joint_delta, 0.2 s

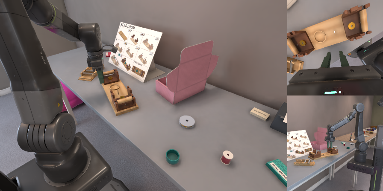R joints -44 17 104 -1 59 77, 367 201 122, 1 0 -100, -54 -84 0, 28. Torso joints 387. Base. Camera 54 -440 514, 55 59 -59, 72 -70 -3

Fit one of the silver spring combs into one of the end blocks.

R440549443507507622500 B500500500
